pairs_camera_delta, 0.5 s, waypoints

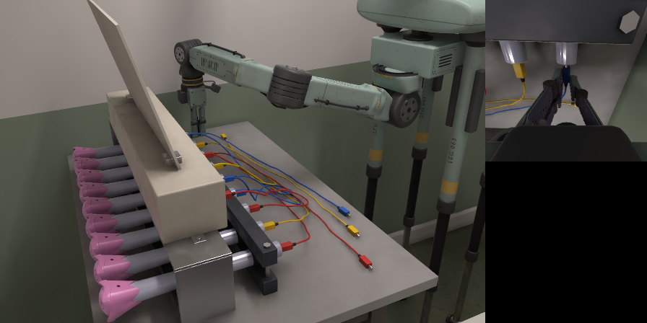R -142 -98 1401, 5 89 45, -41 -39 82, 12. Base. Camera 600, -4 -89 -45

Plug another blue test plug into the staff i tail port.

position x=-14 y=+3 z=-5 rotation rx=-0.1 ry=+0.2 rz=+0.6 grip=-12 | base forward=-1 left=+0 turn_left=+0.0
